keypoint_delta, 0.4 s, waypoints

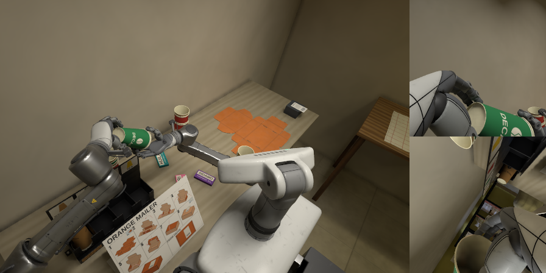R -165 698 691, -58 -71 -39, -54 70 -47, 80, tips 11 2 134, 25 99 135, 6 98 136, -11 93 131. L -211 608 607, 23 76 61, 43 48 -76, 54, tips 13 -16 134, 25 -85 135, 7 -87 135, -11 -45 62. Base. Camera 1164, 9 69 72, 99 -12 0

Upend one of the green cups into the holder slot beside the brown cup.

R506505503510486509489513491t498490500i499510500m500511500r500515500 L496497494495492514508506490t500492499i500502500m500506500r500501500
